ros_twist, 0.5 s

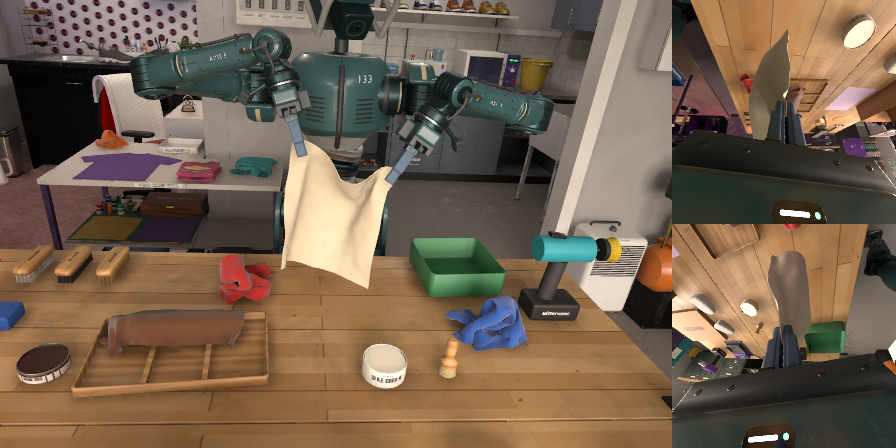R 436 -89 335, 24 30 -92, -97 0 -25, 2. L 464 97 296, 16 -52 -84, 98 1 18, 2. Base. Camera 1352 -60 604, -90 5 -43, 3 100 6

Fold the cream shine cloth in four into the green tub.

right_twist: {linear: {x: -0.012, y: -0.015, z: -0.060}, angular: {x: -0.10, y: -0.01, z: -0.03}}
right_gripper: {position: 0.001}
left_twist: {linear: {x: -0.062, y: 0.038, z: -0.003}, angular: {x: 0.52, y: -0.13, z: 0.10}}
left_gripper: {position: 0.000}
cmd_vel: {linear: {x: 0.000, y: 0.000}, angular: {z: 0.000}}
